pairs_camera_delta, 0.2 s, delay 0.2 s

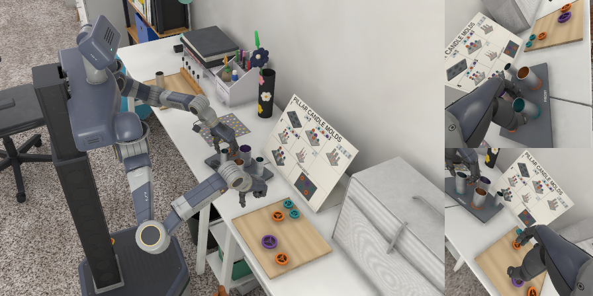R 100 179 1581, 1 76 65, 70 -47 54, 57, tips 15 10 125, 23 82 125, 7 82 125, -10 40 66, -21 39 59. L 11 18 1880, 1 76 65, -94 -21 26, 35, tips 15 -21 124, 24 -71 126, 6 -71 125, -10 -43 56, -22 -42 51. Base. Camera 1323, -1 -76 -65

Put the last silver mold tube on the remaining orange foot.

R: position x=+0 y=+0 z=+0 rotation rx=-0.1 ry=+0.0 rz=+0.0 grip=-1 thumb thumb_x=+0 thumb_y=+0 thumb_z=+0 index index_x=+0 index_y=+0 index_z=+0 middle middle_x=+0 middle_y=+0 middle_z=+0 ring ring_x=+0 ring_y=+0 ring_z=+0 little little_x=+0 little_y=+1 little_z=+0 | L: position x=-7 y=-31 z=-13 rotation rx=+0.1 ry=-1.2 rz=-1.0 grip=+20 thumb thumb_x=+0 thumb_y=+9 thumb_z=+0 index index_x=+0 index_y=-11 index_z=+0 middle middle_x=+0 middle_y=-10 middle_z=+0 ring ring_x=+0 ring_y=+2 ring_z=+6 little little_x=+1 little_y=+2 little_z=+4 | base forward=+0 left=+0 turn_left=+0.0
